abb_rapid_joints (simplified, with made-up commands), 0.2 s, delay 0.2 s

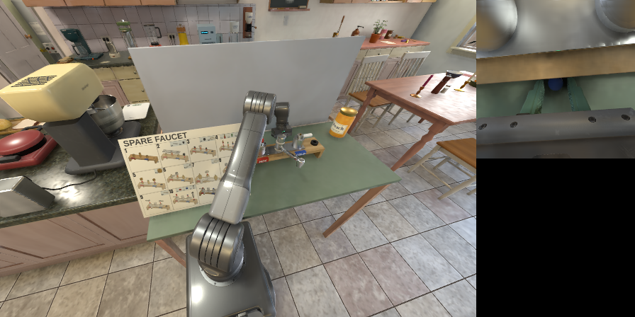R joints 33 70 40 -10 85 -31, 554 -444 17, -31 0 -95, 0 100 0, 35. Torso joints 540. Base. Head -14 46. Camera -89 -22 662, 68 -16 -72, -24 -97 0
MoveAbsJ [33.1,70.1,40.3,-9.9,84.8,-30.9], v10, fine, tool0;
g_MoveTo 34.6;
Set_torso [540.1];
Set_base [0.0,0.0,0.0];
Set_head [-13.7,45.7];

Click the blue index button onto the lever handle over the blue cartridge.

MoveAbsJ [33.0,70.1,40.1,-9.9,85.0,-30.8], v10, fine, tool0;
g_MoveTo 0.0;
Set_base [0.0,-0.2,0.0];
